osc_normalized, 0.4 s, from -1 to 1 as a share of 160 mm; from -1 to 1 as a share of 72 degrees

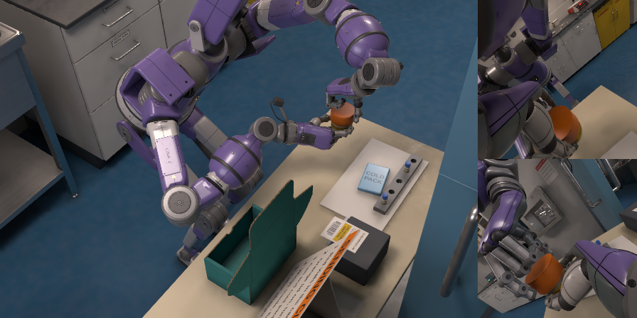R 505 64 141, 17 95 -26, 99 -17 0, 32, tips 14 15 124, 14 79 125, 6 45 63, -10 43 56. L 506 69 182, 1 0 -100, 99 -12 1, 48, tips 15 -4 124, 15 -89 125, 6 -44 72, -10 -41 64. Base. Camera 1037 -1003 1275, -44 52 -73, 80 60 -6

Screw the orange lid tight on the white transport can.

[0.000, 0.000, 0.000, 0.000, 0.000, 0.000, 0.63, 0.000, 0.000, 0.000, 0.000, 0.000, 0.000, 0.000, 0.000, 0.000, 0.000, 0.000, 0.000, -0.002, -0.002, -0.004, 0.004, 0.002, 0.643, 0.02, 0.000, 0.000, 0.000, 0.000, 0.000, 0.000, 0.000, 0.001, 0.009, 0.000, 0.000, 0.000, 0.000, 0.000, 0.000]
